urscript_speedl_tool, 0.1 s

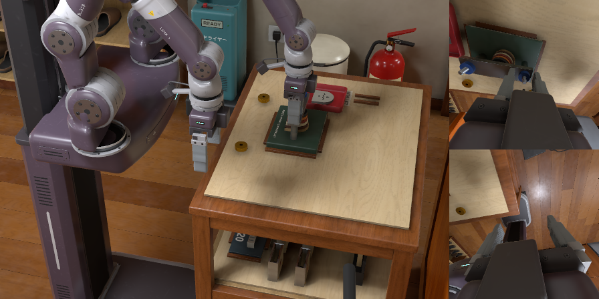R -45 968 1284, -1 100 0, -25 0 -97, 94. L 169 1057 1556, 0 100 0, -26 0 -97, 38. Base. Camera 1162, -1 60 80, 100 1 0

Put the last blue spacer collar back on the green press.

speedl(in_tool([0.000, 0.000, 0.000, 0.00, 0.00, 0.00]), a=5) # right
rq_move(0) # right
speedl(in_tool([-0.007, 0.001, -0.048, 0.00, 0.00, 0.00]), a=5) # left
rq_move(151) # left
set_base([0.000, 0.000, 0.00])
